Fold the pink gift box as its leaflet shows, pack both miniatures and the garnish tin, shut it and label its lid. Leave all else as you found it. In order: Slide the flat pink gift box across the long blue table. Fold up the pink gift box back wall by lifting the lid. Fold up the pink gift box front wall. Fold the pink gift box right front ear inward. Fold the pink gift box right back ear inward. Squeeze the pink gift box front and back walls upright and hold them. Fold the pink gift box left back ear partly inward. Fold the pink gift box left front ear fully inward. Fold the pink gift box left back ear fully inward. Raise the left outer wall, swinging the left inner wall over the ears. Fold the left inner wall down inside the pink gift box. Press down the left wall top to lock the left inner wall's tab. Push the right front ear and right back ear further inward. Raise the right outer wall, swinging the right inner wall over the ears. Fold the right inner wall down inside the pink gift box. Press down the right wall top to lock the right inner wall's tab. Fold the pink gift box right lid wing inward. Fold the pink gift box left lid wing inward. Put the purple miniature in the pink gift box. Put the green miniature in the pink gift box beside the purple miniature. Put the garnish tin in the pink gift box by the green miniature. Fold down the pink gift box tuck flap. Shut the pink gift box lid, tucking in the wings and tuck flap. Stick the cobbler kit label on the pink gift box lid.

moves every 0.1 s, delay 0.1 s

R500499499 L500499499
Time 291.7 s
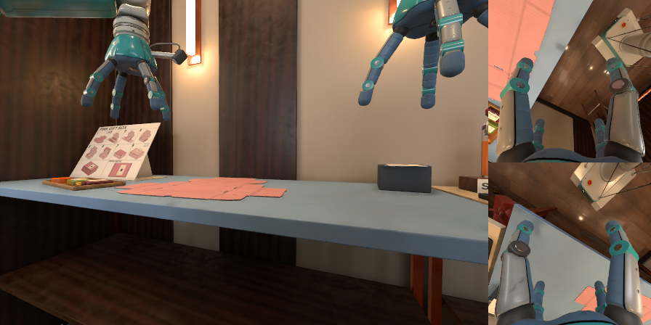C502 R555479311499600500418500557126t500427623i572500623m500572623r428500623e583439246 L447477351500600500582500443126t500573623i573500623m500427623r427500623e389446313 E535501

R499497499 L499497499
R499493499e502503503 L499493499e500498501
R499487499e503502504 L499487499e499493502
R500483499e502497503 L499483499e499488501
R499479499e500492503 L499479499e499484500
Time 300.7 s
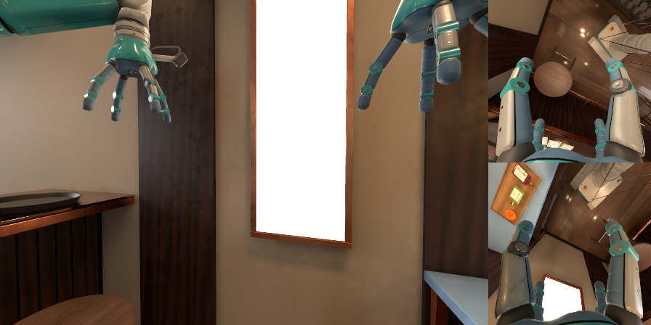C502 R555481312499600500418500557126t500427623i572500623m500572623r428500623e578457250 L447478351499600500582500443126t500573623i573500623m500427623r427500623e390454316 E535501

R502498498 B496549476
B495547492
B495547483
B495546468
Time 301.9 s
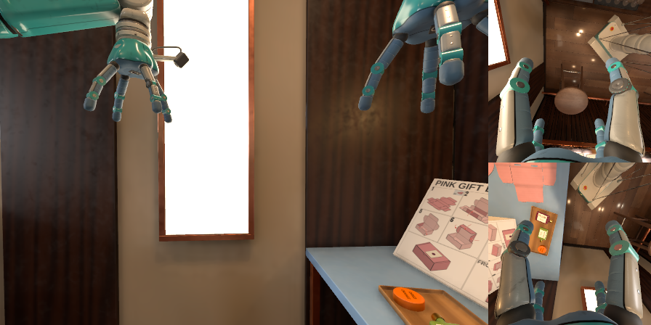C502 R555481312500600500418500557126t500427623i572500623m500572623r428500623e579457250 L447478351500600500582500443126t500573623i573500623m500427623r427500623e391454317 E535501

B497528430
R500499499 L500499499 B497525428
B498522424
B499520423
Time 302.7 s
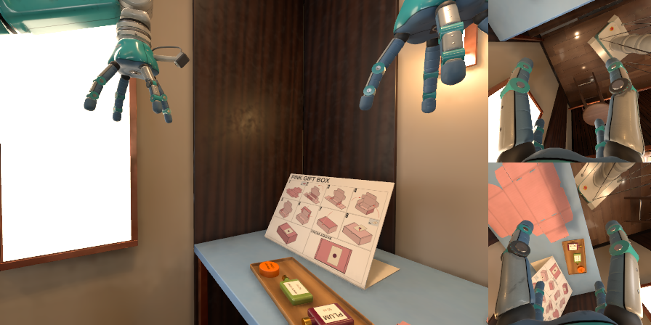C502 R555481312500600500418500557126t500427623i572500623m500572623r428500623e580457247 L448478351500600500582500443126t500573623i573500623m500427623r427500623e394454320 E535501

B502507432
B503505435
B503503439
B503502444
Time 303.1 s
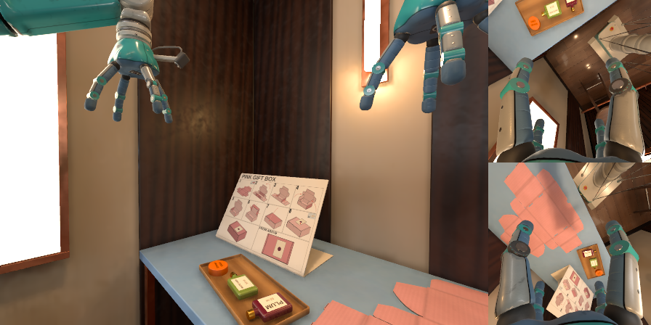C502 R555481311500600500418500557126t500427623i572500623m500572623r428500623e580457248 L448478351500600500582500443126t500573623i573500623m500427623r427500623e393454320 E535501

B503500452
B503498461
L499499500 B502497470
R499499500 B501496477
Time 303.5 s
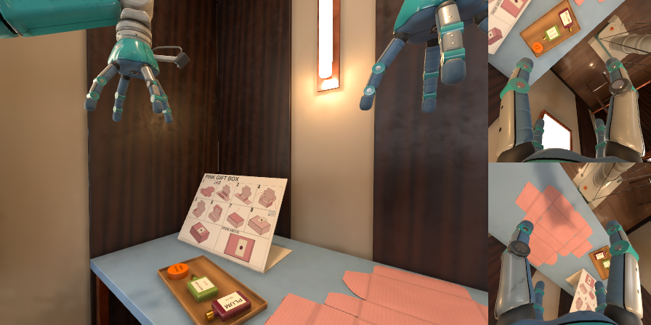C502 R555481311500600500418500557126t500427623i572500623m500572623r428500623e579457250 L448478351499600500582500443126t500573623i573500623m500427623r427500623e391454317 E535501

R498498499 L498499498 B501494485
L497498497
R498498499
hold
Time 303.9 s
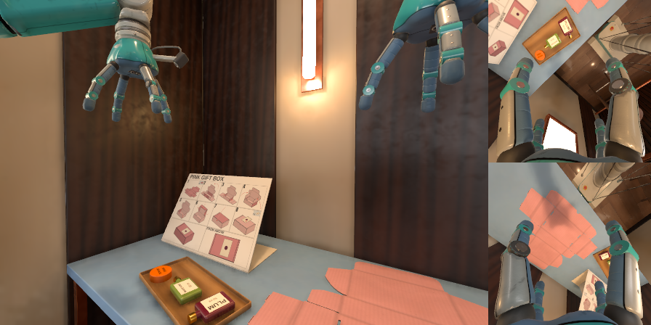C502 R555481312499600500418500557126t500427623i572500623m500572623r428500623e579457250 L447478351499600500582500443126t500573623i573500623m500427623r427500623e391454317 E535501

hold
hold
B500500500 E493506
E471527
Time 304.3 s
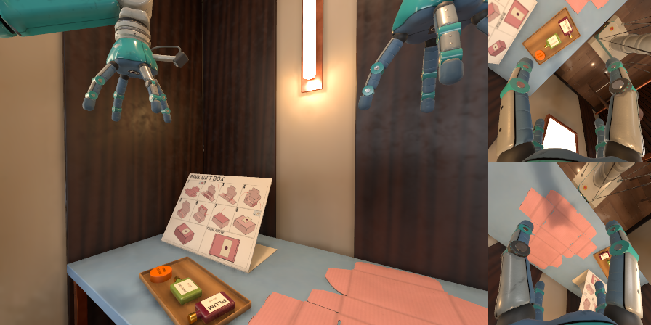C502 R555481312500600500418500557126t500427623i572500623m500572623r428500623e578457250 L447478351499600500582500443126t500573623i573500623m500427623r427500623e391454317 E535501

E439556
E410582
E395595
E401590
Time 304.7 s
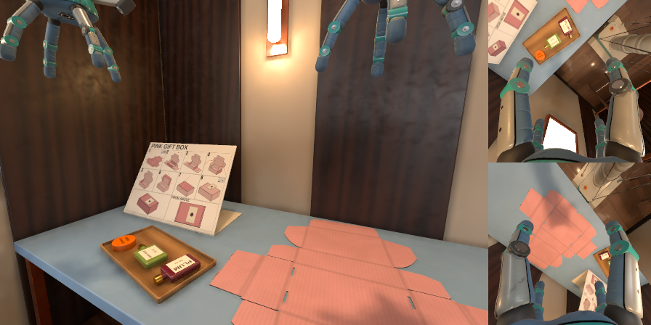C516 R531475323500600500406500534126t500427623i572500623m500572623r428500623e570452269 L417473333500600500594500466126t500573623i573500623m500427623r427500623e371449285 E520515

E426567
hold
hold
hold
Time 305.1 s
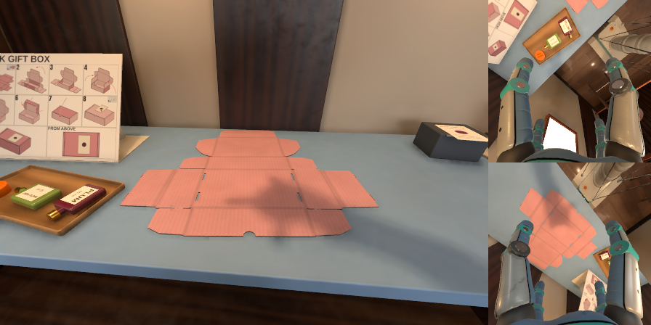C532 R501469329500600500400500504126t500427623i572500623m500572623r428500623e554445290 L388466304500600499600500496126t500573623i573500623m500427623r427500623e359442245 E502531

hold
hold
hold
hold
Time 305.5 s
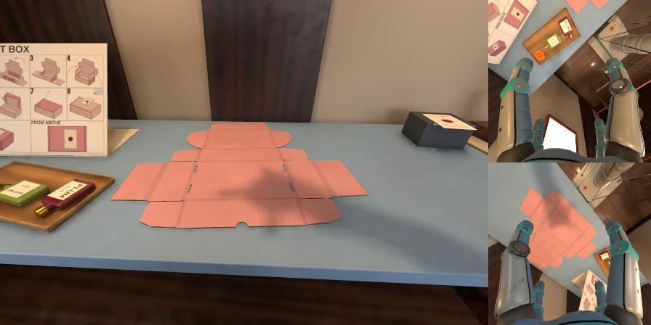C532 R499468329500600500400500503126t500427623i572500623m500572623r428500623e553445290 L388466303500600499600500497126t500573623i573500623m500427623r427500623e359442243 E502531

hold
L503500500500499499500
L508502503500499497500
L513504506500498494500
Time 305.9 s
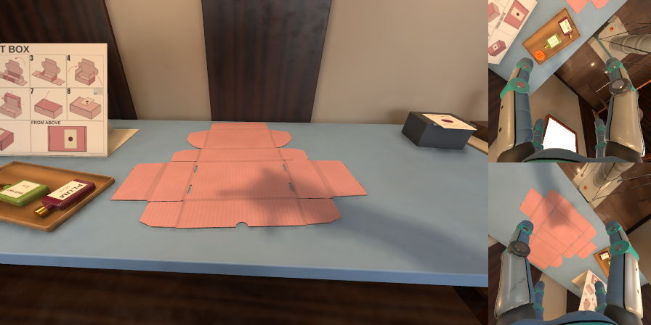C532 R499468329500600500400500503126t500427623i572500623m500572623r428500623e553445290 L388466303501600499600499498126t500573623i573500623m500427623r427500623e359442244 E502531

L519506509500497492500
L525509511500495490500
L531511513499494487500
L536511514498492484500
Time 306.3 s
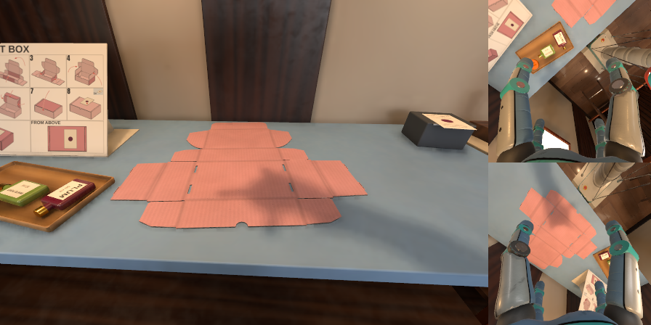C532 R499468329500600500400500503126t500427623i572500623m500572623r428500623e553445290 L396470307512599499599488503126t500573623i573500623m500427623r427500623e360443247 E502531

L541511515497490481500
L546511515494488479500
L551510514491486477500e504516519
L554508515488484474500
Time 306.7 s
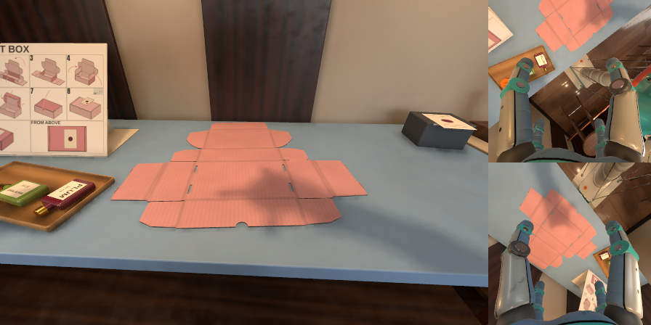C532 R499468329500600500400500503126t500427623i572500623m500572623r428500623e553445290 L415475313538592497591463518126t500573623i573500623m500427623r427500623e362447253 E502531

L556505515484481472500
L556501516480479471500
L555498518475477470500e507527520
L551496521469475468500
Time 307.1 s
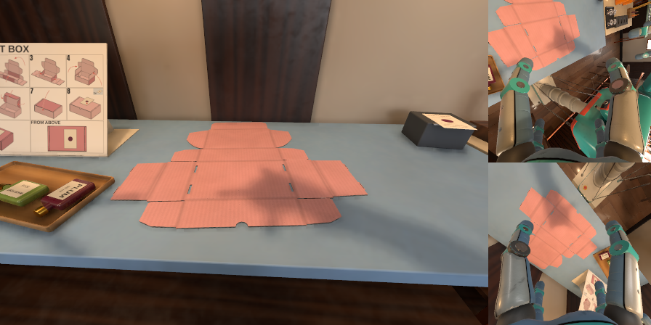C532 R499468329500600500400500503126t500427623i572500623m500572623r428500623e553445290 L443477321576564494555440558126t500573623i573500623m500427623r427500623e365458265 E502531

L546496525464474467500
L539496529459474467500
L532497534455475467500e510539513
L525500538452475467500e512542512
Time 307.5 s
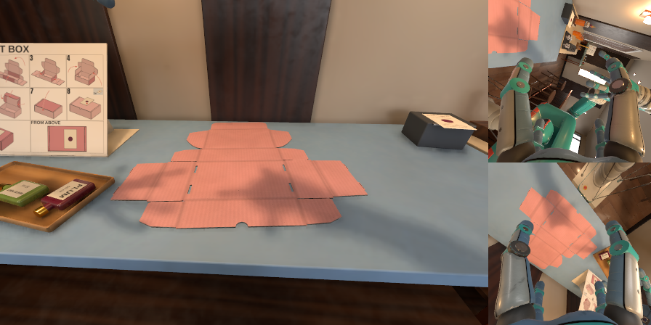C532 R499469329500600500400500503126t500427623i572500623m500572623r428500623e553445290 L462475333598520505501473596126t500573623i573500623m500427623r427500623e370472272 E502531

L519506541449476467500e514542510
L514512541447478468500e515539508
L511518539447480468500e517537507
L510522535448482469500e519536506
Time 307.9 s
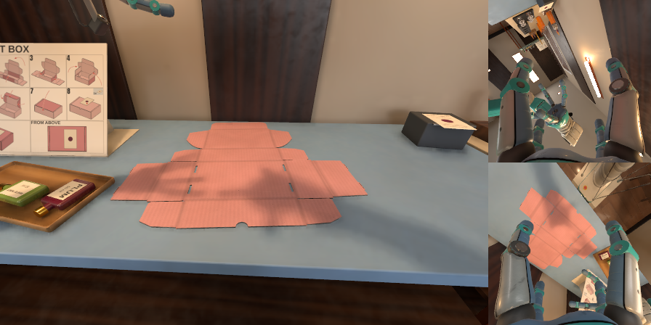C532 R499468329500600500400500503126t500427623i572500623m500572623r428500623e553445290 L470479352592488537474554580126t500573623i573500623m500427623r427500623e376489276 E502531

L511524529450483470500
L512524523452484471500
L513524517454485472500
L513524512457486472500e524525505
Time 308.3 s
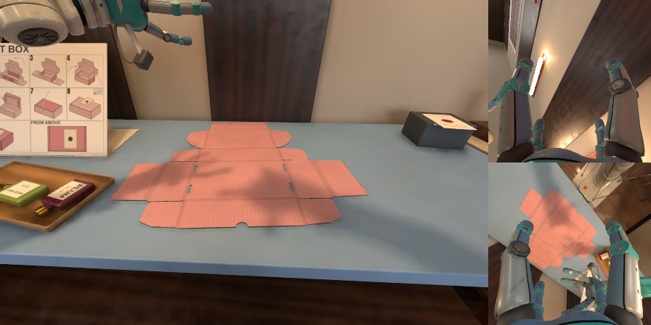C532 R499468329500600500400500503126t500427623i572500623m500572623r428500623e553445290 L474488364575489565494597524126t500573623i573500623m500427623r427500623e383499278 E502531

L512524507460485474500e524522504
L511523504462485475500e524520504
L508523500463484476500e524518503
L503523499464483477500
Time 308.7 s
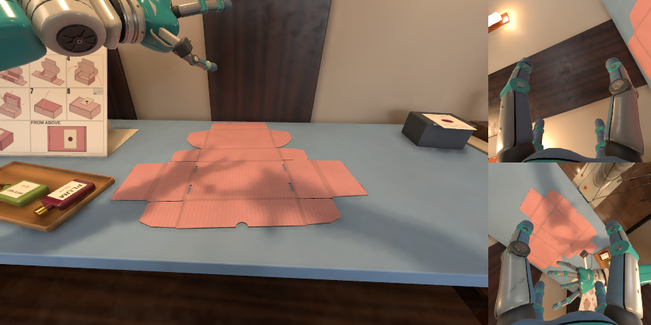C532 R499468329500600500400500503126t500427623i572500623m500572623r428500623e553445290 L479501368556511582539584462126t500573623i573500623m500427623r427500623e396511280 E502531

L498522497465483479500
L493523496466483480500
L489522495467482481500
L485522493467483482500
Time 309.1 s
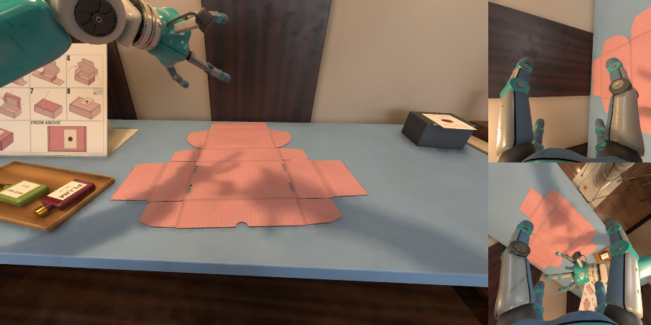C532 R499469329500600500400500503126t500427623i572500623m500572623r428500623e553445290 L478511367544536583569546444126t500573623i573500623m500427623r427500623e403516279 E502531

L482521491468484483500e514511497
L481520489469485484500e514512495
L482518486471487484500e511510495
L482516485473489485500e508508496
